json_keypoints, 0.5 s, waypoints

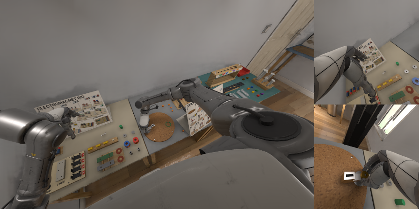R 498 -103 61, 1 1 -100, -85 53 0, 21, tips 15 32 134, 26 69 135, 7 68 134, -11 44 70. L 498 237 392, 0 0 -100, -100 0 0, 104, tips 9 10 133, 25 -112 135, 6 -113 135, -11 -113 131. Base. Head -24 52. Camera 126 -28 850, 56 -25 -79, -41 -91 0
{"right": {"points": [496.8, -104.1, 180.9, 514.8, -114.3, 61.0, 480.3, -92.6, 60.9], "thumb": [15.4, 31.7, 134.2], "index": [26.2, 68.7, 135.1], "middle": [7.0, 68.5, 134.1], "ring": [-10.6, 43.8, 70.4]}, "left": {"points": [498.1, 236.9, 511.6, 436.0, 236.6, 391.8, 559.7, 236.7, 391.5], "thumb": [8.8, 10.0, 133.1], "index": [24.9, -112.4, 134.9], "middle": [6.5, -112.6, 135.3], "ring": [-11.3, -113.3, 131.3]}, "base": [0.0, 0.0, 0.000], "head": [-0.420, 0.908]}

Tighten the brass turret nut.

{"right": {"points": [497.0, -106.6, 180.0, 498.1, -118.1, 60.0, 496.4, -94.5, 60.1], "thumb": [17.7, 57.2, 125.8], "index": [24.0, 54.7, 131.4], "middle": [6.1, 57.3, 131.1], "ring": [-10.6, 43.8, 64.5]}, "left": {"points": [497.7, 234.4, 512.3, 435.6, 234.4, 392.4, 559.3, 234.5, 392.1]}, "base": [-0.1, -0.1, 0.000]}
